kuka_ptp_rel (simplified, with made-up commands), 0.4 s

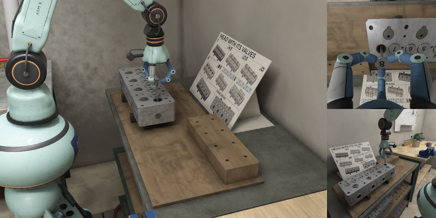R joints -1 13 118 0 45 -59, 408 9 185, -1 0 -100, 50 87 0, 23, tips 0 -19 131, 18 10 131, -17 10 131. Torso joints 313. Base. Camera 147 -1128 681, 21 86 -45, 97 -26 -4

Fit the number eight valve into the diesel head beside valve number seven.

PTP_REL {A1 0.07, A2 3.73, A3 1.67, A4 0.04, A5 -5.40, A6 -0.12}
GRIP(8.7)
